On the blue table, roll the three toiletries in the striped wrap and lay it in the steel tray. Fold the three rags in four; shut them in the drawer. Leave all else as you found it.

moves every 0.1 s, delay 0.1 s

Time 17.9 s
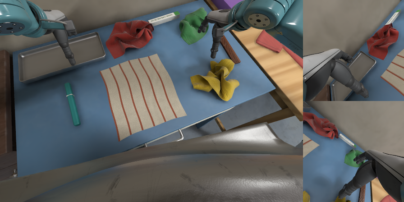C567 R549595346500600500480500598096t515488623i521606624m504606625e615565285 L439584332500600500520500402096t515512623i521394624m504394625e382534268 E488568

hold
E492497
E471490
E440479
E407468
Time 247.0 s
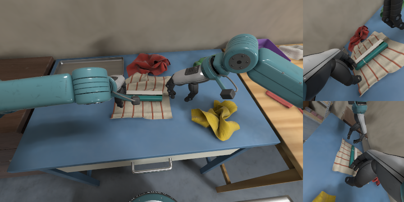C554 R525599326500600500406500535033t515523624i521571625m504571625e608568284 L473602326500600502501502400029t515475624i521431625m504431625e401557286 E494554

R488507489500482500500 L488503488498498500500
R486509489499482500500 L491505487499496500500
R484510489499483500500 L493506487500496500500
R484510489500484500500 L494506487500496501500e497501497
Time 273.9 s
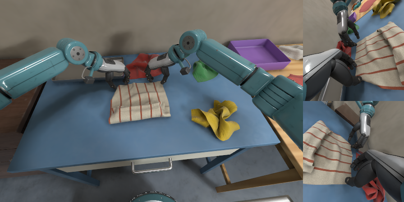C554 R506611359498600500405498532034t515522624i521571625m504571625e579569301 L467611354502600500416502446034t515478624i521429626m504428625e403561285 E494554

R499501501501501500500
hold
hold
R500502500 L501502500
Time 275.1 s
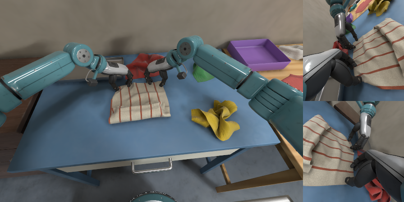C554 R505616359498600501406498534034t515522624i521571625m504571625e577571300 L469616355501600501414502449034t515478624i521429626m504428625e406563286 E494554

R500502500499500500500
hold
hold
Rt501503500i500498500m500497500 Lt500498501i500504500m500503500
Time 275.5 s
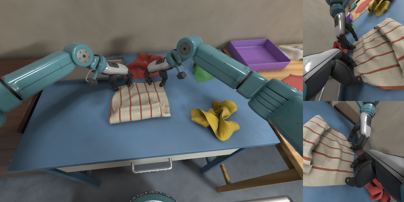C554 R505616359498600500406498534034t515522624i521571625m504571625e577571301 L469616355501600501414502449034t515478624i521429626m504428625e406563286 E494554

Rt501505500i500496500m500495500 L501503500t500496501i500506500m500505500
R499502501i500496500m500495500 L501503501t500495500i500507500m500505500
R498502501t500504500i500496500m500495500 L501504501t500493500i500507500m500505500
Rt500504500i500496500m500495500 L501504501t500493500i500507500m500505500
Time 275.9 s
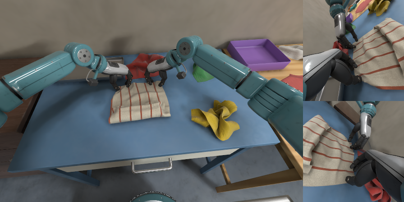C554 R505616359498600500406498534026t515526624i521567625m504566625e577571301 L469616355501600501414501449027t515476625i521435626m504433625e406563286 E494554

R499503501i500496500m500495500 L501504501t500493500i500507500m500505500
R499504501t500504500i500495500m500495500 L501504501t500493499i500507499m500505499
R498504501t500504500i500495500m500495500 L502504501t500492499i500507499m500505500
Rt500504500i500495500m500495500 Lt501493499i500506500m500505500
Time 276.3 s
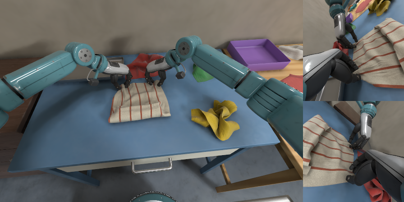C554 R504616360498600500406498534017t515529624i521562625m504560625e576571301 L470616356501600501414501449013t514470625i521444625m504440625e407563287 E494554

R499504501t500504500i500495500m500495500 L501503501t501494500i500505500m500505500
R499504501t500505500i500495500m500495500 L501503501t501494500i500506499m500505500
R498504501t500505500i500495500m500495500 L501503501t501494500i500506499m500505500
Rt500505500i500495500m500494500 L501504501t500493499m500505500
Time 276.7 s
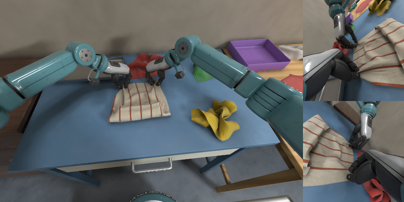C554 R504616360498600500406498534007t515533624i521556626m504554626e576571301 L470616356501600501414501449002t515465625i521450625m504446625e407563287 E494554

Rt500505500i500494500m500494500 L501504501t500492499m500505500
Rt500505500i500494499m500495500 Lt500496499m500505500
Rt500505500i500495499 Lt501491498i499504499m500502499
Rt500504499i500497499m500497499 L500504500t502485495i499507497m500503497
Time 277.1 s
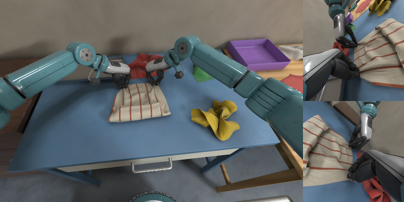C554 R503616360498600500406498534000t515536625i521550626m504549626e575571301 L471616356501600501414502449000t514465626i522452625m504450626e408563287 E494554

Rt501510497i499493498m500495498 Lt502481494i498510496m500504497
Rt502516494i498490496m501494496
Rt502517494i498490496m501494496
Ri499490496
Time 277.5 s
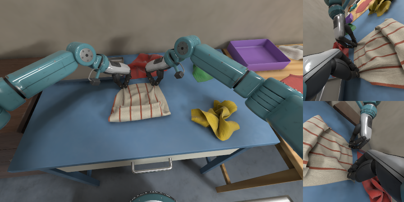C554 R503616360498600500406498534000t515537625i521549625m504548626e575571301 L471616356501600501414502449000t514463625i520451625m504451625e407563287 E494554

hold
hold
R500504500
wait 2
R500502499 L499501500
R500499498 L499498499
R499494497 L498494498
R499488495 L498488496
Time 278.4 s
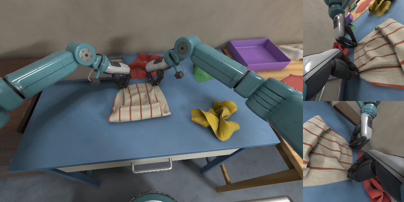C554 R503616359498600500406498534000t515537625i522548625m504548626e576570301 L471615355501600501414501450000t513463625i520451625m504451625e407563287 E494554

R500482493501500500500 L499483493
R501480491 L501480491500501500500
R501478489501499500500 L501479489501501500500
R501478487502499500500 L501478487502501500500
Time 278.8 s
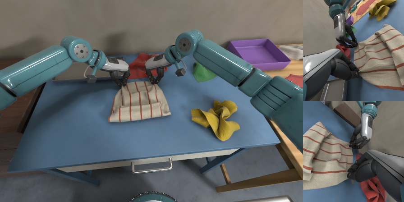C554 R503609356498600501406498534000t515537625i522548625m504548626e578569301 L470609353501600501413502450000t513463625i520451625m504451625e404560286 E494554

R502479486502498500500 L501478486502502500500
R502479485502498500500 L502479486502502500500
R502480485502498501500 L502481485503502500500
R501482483503498501500 L502482483503502500500
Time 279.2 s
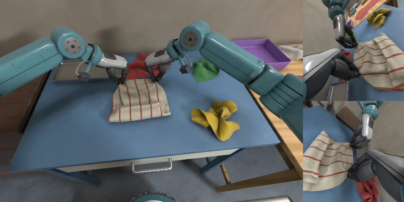C554 R504600351498600504405497532000t515537625i522548625m504548626e583567301 L471600347501600505412503452000t513463625i520451625m504451625e399557284 E494554

R501484480503498500500 L501484480503502500500
R502486478504498500500 L502486478503502500500e487491492
R502487478504498500500 L502487478503503501500
R503488478503497500500 L502488478503503501500
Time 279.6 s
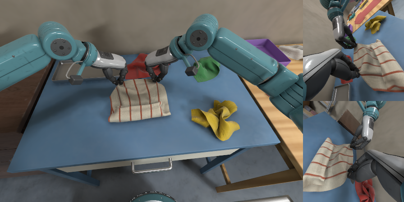C554 R504593343497600510404495529000t515537625i522548625m504548626e589566299 L472593339501600510411505455000t513463625i520451625m504451625e393554281 E494554

R502491477503497500500 L502490477503502500500
R502493475503498500500 L503493475503502500500
R502495474503498500500 L503495474503502501500
R503497475503498500500 L502497475503502501500
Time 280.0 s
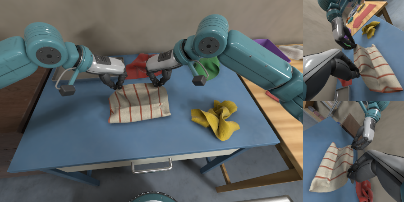C554 R505589333497599515403493525000t515537625i522548625m504548626e593565297 L473588329501599515409507458000t513463625i520451625m504451625e389552277 E494554

R502501475503498500500 L502501475503502501500
R502504475e510501494 L502504475502502500500
R502506475501499500500 L503506475502502500500
R503507476502498500500 L503508476
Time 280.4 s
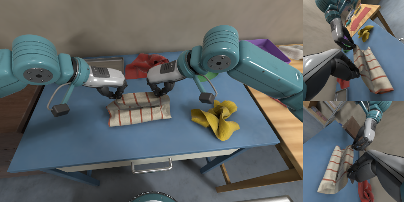C554 R506588322497598519403492523000t515537625i522548625m504548626e597566294 L473588319500598520408508461000t513463625i520451625m504451625e385553273 E494554

R502511477 L503511477501501501500
R502514479501499500500 L502513479
R502516481 L502516480501501500500
R502517482501499500500 L502517482501501500500
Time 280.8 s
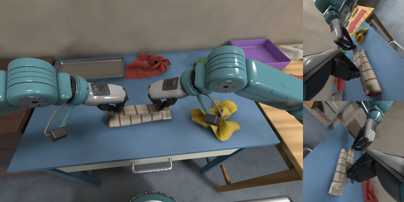C554 R507593313496598521403492521000t515537625i522548625m504548626e601569290 L474592309500598522408508462000t513463625i520451625m504451625e383556270 E494554

R501515486 L501515486
R501511490 L501511490
R500506495 L500506494
R500502498
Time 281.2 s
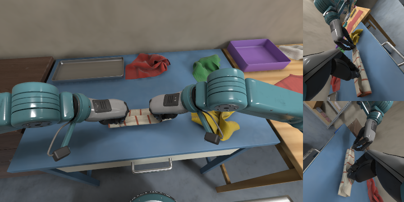C554 R507599306496597522402491520000t515537625i522548625m504548626e602573286 L475598303500597523407508463000t513463625i520451625m504451625e382560267 E494554

hold
L500500501501500500500
hold
hold
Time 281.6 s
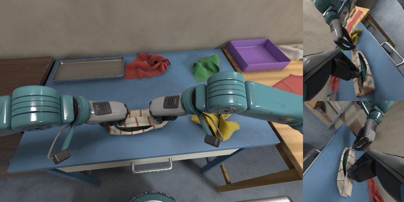C554 R507599306496597522402491520000t515537625i522548625m504548626e602573286 L475599302500597523407508463000t513463625i520451625m504451625e382560266 E494554

hold
hold
hold
hold
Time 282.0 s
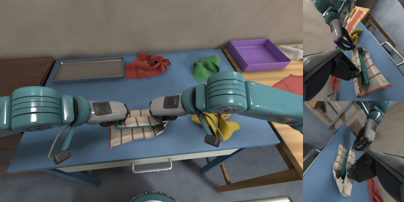C554 R507599306496597522402491520000t515537625i522548625m504548626e602573286 L475599302500597523407509463000t513463625i520451625m504451625e382560266 E494554

hold
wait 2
R500497505 L500497505499500500500
R499494511499501500500 L499494511498499500500
R498490518498502500500 L499490518497498500500e502489509
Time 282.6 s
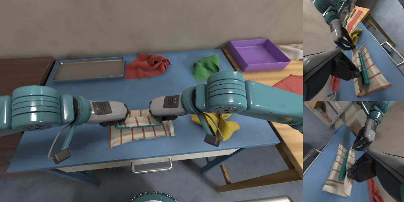C554 R507599307496597522402492520000t515537625i522548625m504548626e602573286 L475599303500597523407508463000t513463625i520451625m504451625e382560267 E494554

R498488523497502499500 L498489522497498499500
R498488526497502499500 L498489525497498499500
R497491527497502500500 L498491526496498499500
R497494527496503501500 L498494528496498499500
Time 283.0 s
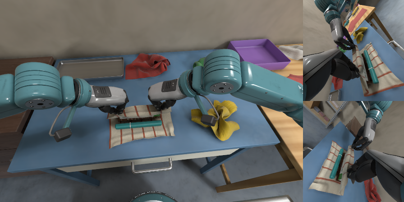C554 R507594316497598519403493523000t515537625i522548625m504548626e599569291 L474595312500598518409507460000t513463625i520451625m504451625e384556271 E494554

R498497528496503500500 L497497528496498499500
R497499528496502500500 L497499528496497499500
R497501528496502500500 L497501528497497499500
R498505528497503500500 L497506528497498500500
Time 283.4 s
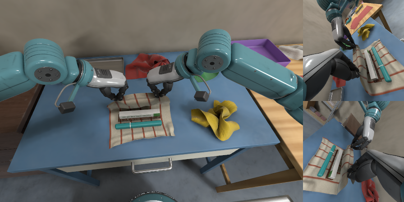C554 R506593327498599513404494527000t515537625i522548625m504548626e595567295 L473593323501599512410506457000t513463625i520451625m504451625e387555275 E494554

R498509527497503500500 L497509527497498500500
R497511526497502500500 L498511526497498500500
R497511526497502500500 L498511526497498499500
R498513525497502500500 L498513525497498499500
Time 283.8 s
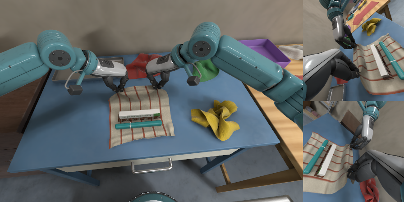C554 R504596339498600507405496530000t515537625i522548625m504548626e590567298 L472596335501600507411504454000t513463625i520451625m504451625e392556279 E494554

R498515524498502500500 L497515524498498500500
R498517522498502500500 L497518522498498500500e512503509
R498519521 L498519520498498500500
R498519519499501500500 L498519519
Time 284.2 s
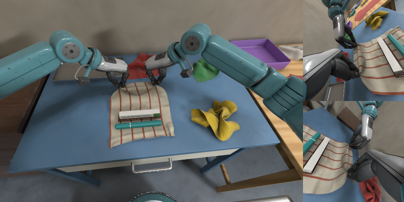C554 R504602349498600503406497533000t515537625i522548625m504548626e584568300 L471602345502600503413503451000t513463625i520451625m504451625e398557283 E494554

R499517517499501499500 L498517517499499500500
R499514514 L499515514
R499512511 L499512511
R499511509 L499510509
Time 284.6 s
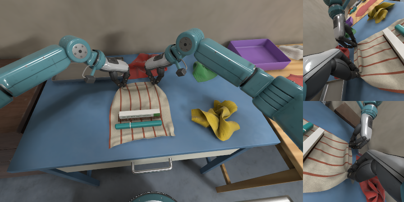C554 R503609356499600501406499534000t515537625i522548625m504548626e579569301 L471610352502600500413502450000t513463625i520451625m504451625e404560286 E494554

R499510507 L499509508
R499508506 L499508506
R500506505 L500506505
L500503503
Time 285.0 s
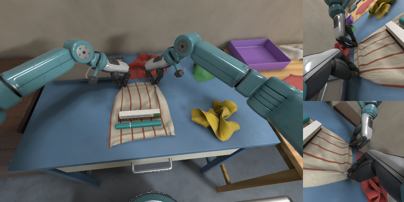C554 R503614359499600501406499534000t515537625i522548625m504548626e576570301 L470613355502600501413502450000t513463625i520451625m504451625e406562287 E494554

hold
hold
hold
hold
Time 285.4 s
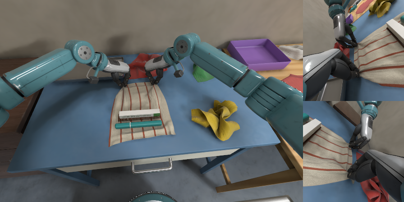C554 R503614360499600502406499534000t515537625i522548625m504548626e575570301 L470614356502600501413502450000t513463625i520451625m504451625e407562287 E494554

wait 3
R500501500499500500500 L500501500
R500502500 L500502500
R500503500 L500503499
R500504500500500501500 L500504499
R500504499 L500504499
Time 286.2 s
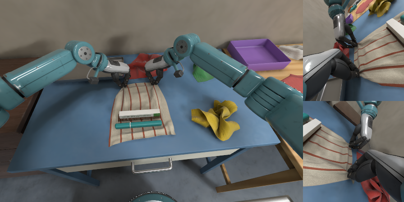C554 R503615360499600501406499534000t515537625i522548625m504548626e575570301 L470615356502600501413502450000t513463625i520451625m504451625e407562287 E494554

R501503499 L500503500
hold
R500501500499500500500
hold
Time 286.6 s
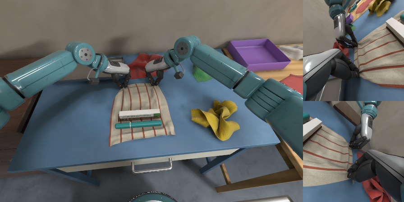C554 R503616360498600501406498534000t515537625i522548625m504548626e575571301 L470616356502600501413502450000t513463625i520451625m504451625e407563287 E494554

hold
hold
R501501500t501508497i499499499m500501499 L498502499t503490497i501503499m500497500
R502501500t501495499i500513501m500514500 L497502499t502505499i502488502m500486501
R503501500t501485500i500523501m500518501 L497502499t502515499i501478500m500479500
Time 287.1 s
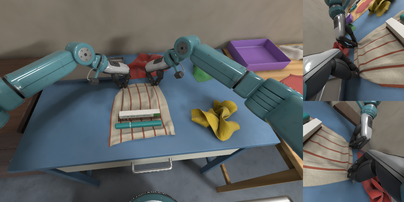C554 R503616359498600500406498534000t514537625i521549625m504550625e575571301 L470616356502600501413502450000t514463625i521451625m504449625e407563287 E494554

R503501500t501483500i500523499m500521500 L497502499t502518500i500477500
R503501500t500487500i499519498 L497502498t500514500i500479497m500489500
R503501500t500491500i500507499m500509499 L497502499t500505500i500485497
R503501500i500501500m500502500 L497501499t500503500i500496499
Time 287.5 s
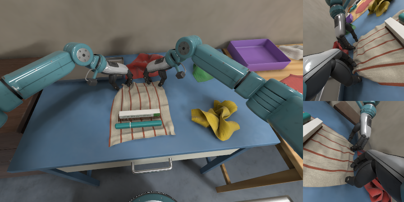C554 R504616359498600500406498534035t515523624i521574624m504572625e576571301 L469616355502600501413502450035t515478624i521427625m504429625e406563286 E494554

R503501499i500498501 L497501499i500502501
R503501499 L497501499t499503500i500504502
R504502500 L497501499i500503501
R504502500t500499500 L497501499
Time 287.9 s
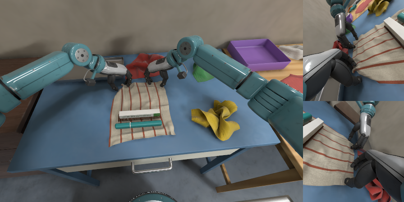C554 R505616359498600500406498534038t515519624i521573625m504573625e577571300 L468616355502600501413502450036t515479624i521426625m504428625e405563286 E494554

R503502500t500507499i500496499m500498499 L497501499i500501500
R503502500t500513498i500493499m500496499 L497501499
R503502500t501515498i500491499m500495499 L497501499
Rt500510498i500494499
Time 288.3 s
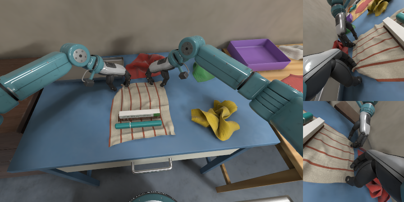C554 R507616359498600500406498534026t516528623i521568624m504570624e578571300 L466616354502600501413502450036t515479624i521427625m504428625e404563285 E494554

Rt500503500m500497500 L499501500t500502501
Rt499498501i500500501
Rt499496502i500501501 Li500501500
Ri500502501
Rt500497501i500501500m500498500
Rt500497501
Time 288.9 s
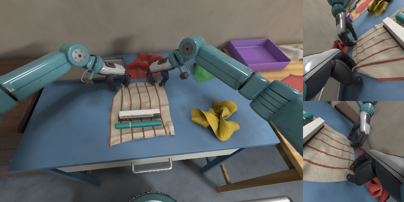C554 R507616359498600500406498534018t516532623i521565625m504565624e578571300 L466616354502600501413502450036t515478625i521428625m504428625e404563285 E494554

R500502500m500499501
Rt500496501 Lt499502500
Lt499501500i500501500m500501500
R501497499t500496501i500502500m500501500 L500496499t499500500
R502489496t500494501i500504501m500504500 L499489496
R503481489501497500500t500493501i500505501m500506500 L500482489500502500500t500499500
R503479480501494500500i500504500m500505500 L501480480500504500500
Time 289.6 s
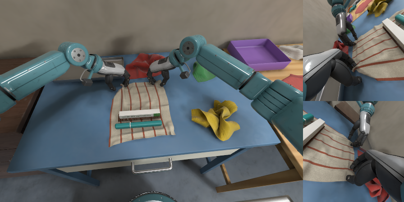C554 R507614358498600500406498534023t515528624i521567625m504566625e579571300 L466614353501600501413502450035t515479625i521429625m504429625e403562284 E494554

R504483471500491500500t500496500i500503500 L501483472500506500500
R505488464499489500500 L501488466500506500500
R506492460499488500500 L502492462500506500500
R506493460500488500500 L502493461500507500500
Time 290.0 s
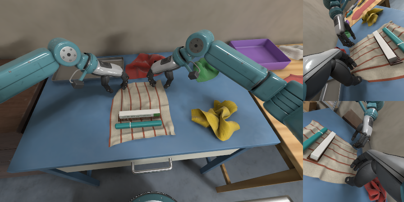C554 R509607347498600501403498522033t515523624i521571625m504571625e587570297 L466607342501600501410501456034t515478624i521429625m504429625e395560280 E494554

R505494461500488500500 L502494461499507500500e483495485
R505496461499488500500 L503496461499507499500e484495486
R504499461499488500500 L505498460499507499500
R503501462499488500500 L505502459499507500500
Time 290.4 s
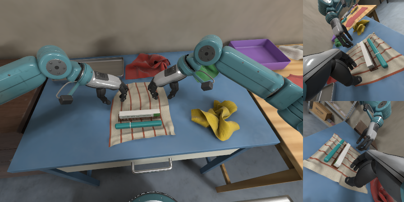C554 R511605330498600501400498505034t515522624i521571625m504571625e595571293 L467604326501600501406502466034t515478624i521429625m504429625e388559274 E494554

R503502463499488500500 L505502460500507500500
R504503463500489500500e511500492 L505503460500507500500
R503508465500489500500e509501492 L506508462499506500500
R502514469499490500500 L506514466499505500500
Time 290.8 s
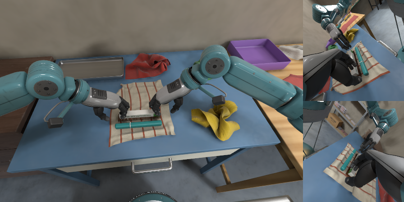C554 R513605314498600501401498488034t515522624i521571625m504571625e600572289 L469605308502600501403502475034t515478624i521429625m504429625e383559268 E494554

R500517476499491500500 L505517473499505500500
R500516484499494500500 L504516481
R500511491500497500500 L502511490500502500500
L501505496
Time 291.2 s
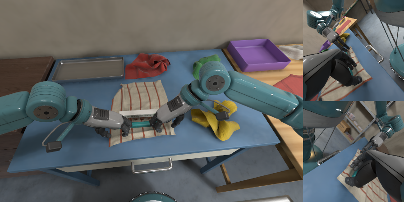C554 R513611303498600500403498475034t515522624i521571625m504571625e601575286 L471611297502600500402502481034t515478624i521429625m504429625e381562264 E494554

hold
hold
R499502500 L500501501
R499504500499499500500 L500503501
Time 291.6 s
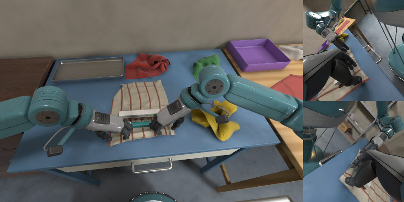C554 R513613302498600500403498475034t515522624i521571625m504571625e602575285 L471613296502600501402502483034t515478624i521429625m504429625e381563264 E494554

R498506500 L500506501
R498507500 L500506501
R499506500 L500506501499500500500
R500505500 L500505500
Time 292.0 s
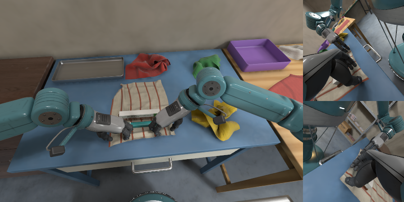C554 R512615302498600499404498474034t515522624i521571625m504571625e601576285 L471615296502600500402502482034t515478624i521429625m504429625e382564263 E494554

R500504500 L500504500
L500503500
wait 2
R500503500t500505500i500495500m500495500 Lt501495500i500505500m500505500
R499502500
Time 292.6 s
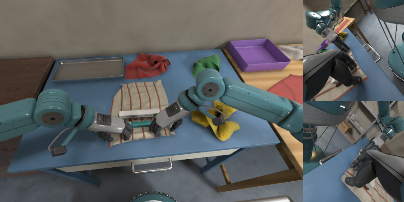C554 R512616302498600499404498474034t515522624i521571625m504571625e601577285 L471616296501600500402501482034t515478624i521429625m504429625e382565264 E494554

Rt500505500i500495500m500495500 Lt500495500i500505500m500505500
R499503500500500500500t500505500i500495500m500495500 Lt500495500i500505500m500505500
R500502500i500495500m500495500 L501503500t500494500i500505500m500505500
Rt500504500i500494500m500495500 Lt500494500i500506500m500505500
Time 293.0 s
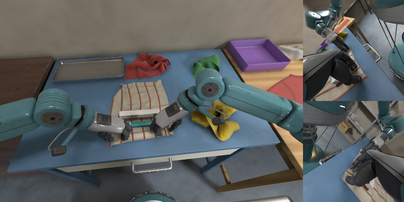C554 R512616302499600500404499474024t515526624i521565626m504565625e600577285 L471616296501600500402501482025t515475625i521435626m504435625e382564264 E494554

Rt500505500i500494500m500495500 L500502500t500493500i500506500m500505500
Ri500494500m500495500 Lt500492499i500506500m500505500
R500503500t500505500i500494500m500495500 Lt500492499i500506500m500505500
Rt500505500i500493500m500495500 Lt500493500i500506500m500505500
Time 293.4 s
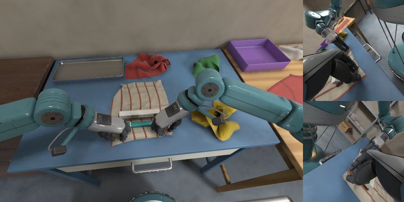C554 R512616302499600500404499474013t515530624i521559626m504558625e600577285 L471616296501600500402501482013t515470625i521442626m504441625e382564264 E494554

Rt500505500i500492499m500495500 Lt500495500i500507500m500505500
Rt500505500i500491498m500495500 L500503500t500495500i500508499m500505500
R501502500t500505500i500497499m500495500 Lt500493500i500508498m500506500
Rt500506500m500494500 Lm500506499
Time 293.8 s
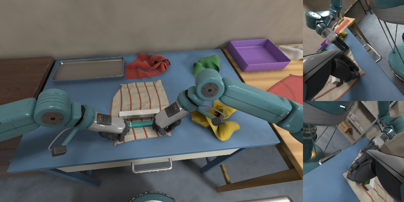C554 R512616302498600500404498474002t515535625i521552626m504552626e600577285 L472616296502600500402502482001t515464625i521448626m504447626e382565264 E494554

R500503501t500506500 L500503500t500491499
Rt500507500 L500503500m500501500
Rt500505499i500497499 Lt501489496i499505498m500502499
R500503500t501510497i499493498m500496498 L500502500t502485494i499508496m501504498
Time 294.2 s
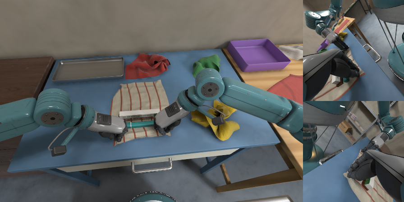C554 R512616302499600500404499474000t515539626i521552626m504549626e600577285 L472616296501600500402501482000t514461626i522452625m504452625e382564264 E494554

Rt501514495i499490497m501494497 Lt502483493i498511495
Rt501515494i499491496m501493496 L500502500i498510496
R500502500t501515494i499491496 L501502500m500504498
hold
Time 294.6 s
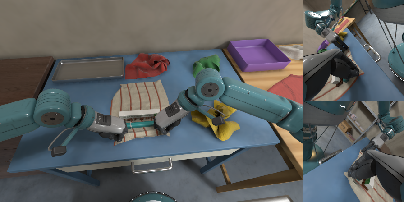C554 R512616302499600500404499474000t515541625i521549625m504548626e600577285 L472616296502600500402501482000t514459625i520451625m505453625e382565264 E494554

R499503500 L501503501
L501503501
R499503500
R499503500 L501503501
R499503499 L502502500
